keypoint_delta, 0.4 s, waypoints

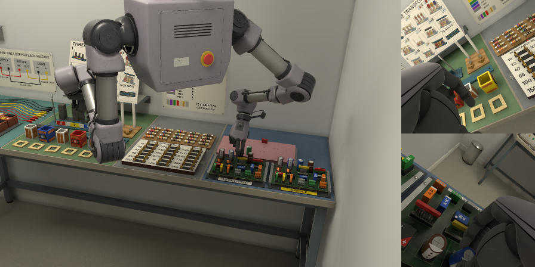R 208 793 1522, 3 100 7, -33 8 -94, 16, tips 12 26 125, 21 55 121, 5 59 122, -12 43 55, -28 40 51. L -434 608 1417, 0 100 0, -7 0 -100, 22, tips 15 -21 124, 23 -72 125, 5 -44 74, -11 -40 66, -27 -38 59. Base. Camera 844, 1 42 91, 100 -3 0

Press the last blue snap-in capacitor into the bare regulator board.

R500506500495501486505498514t506532489i499489495m500485492r500500500l500499501 L500500500500500495500500504t500501500i499501500m500500500r500500500l500500500 B500500500
